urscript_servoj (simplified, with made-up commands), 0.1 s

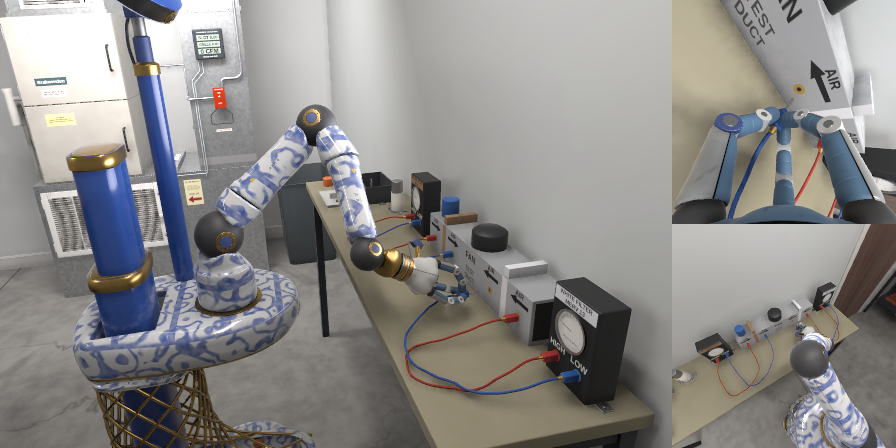R joints -19 45 -52 129 -39 -62 103, 593 -143 54, 87 2 -50, 26 -86 44, 6, tips 0 -14 146, 4 2 142, -13 7 146. Torso joints 462. Base. Camera 165 -1058 610, 15 92 -36, 98 -18 -5
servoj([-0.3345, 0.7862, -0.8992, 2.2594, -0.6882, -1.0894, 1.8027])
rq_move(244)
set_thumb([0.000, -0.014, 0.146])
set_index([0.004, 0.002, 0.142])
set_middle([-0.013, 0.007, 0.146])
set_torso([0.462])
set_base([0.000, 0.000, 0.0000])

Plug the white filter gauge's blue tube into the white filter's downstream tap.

servoj([-0.3299, 0.8061, -0.8778, 2.2153, -0.6560, -1.0740, 1.8067])
rq_move(255)
set_thumb([-0.001, -0.002, 0.139])
set_middle([-0.002, -0.007, 0.137])
set_base([0.000, 0.000, -0.0003])
